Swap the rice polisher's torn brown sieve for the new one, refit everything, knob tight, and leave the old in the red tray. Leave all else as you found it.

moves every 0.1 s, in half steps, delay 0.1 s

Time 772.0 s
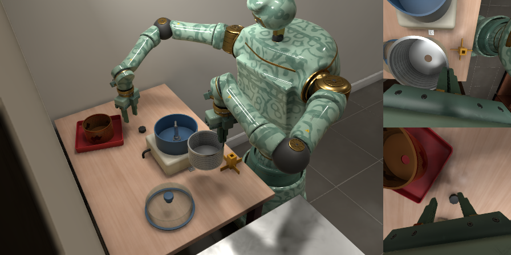C540 R423714526499600500548500588050e462637584 L517686455500600500594500534003e553643396

R535518498500490498500 L440450579500520500500
R519508498e499496496 L436464584500520502500
L434476586502520502500
L436486584502520502500
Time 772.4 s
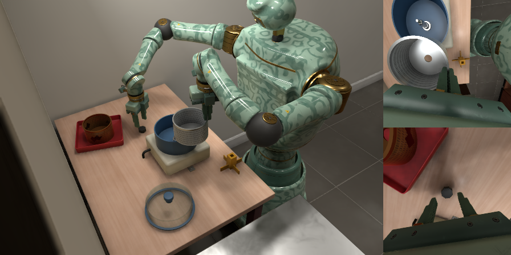C540 R433720525500600500540500592050e463638585 L505674471501600500598499519003e538634413

R500500502 L443496572502516502500e456512580
L460508551499512504500
L480516526
L492512508502502502500
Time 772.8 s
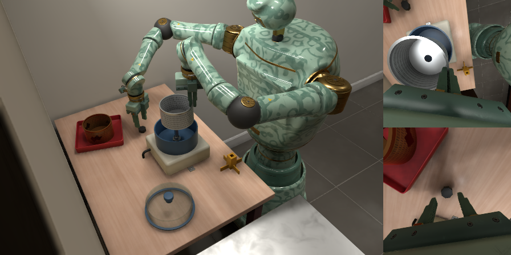C540 R434720525500600500539500592050e462638585 L491672489501600500600499505003e528635429

hold
hold
hold
L500500500
L500504500
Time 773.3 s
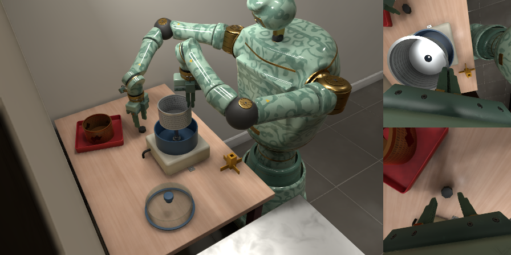C540 R434720525500600500539500592050e462638585 L490674490500600500600500504003e528637430

L500512502
L500522502
L500534500
L502546500
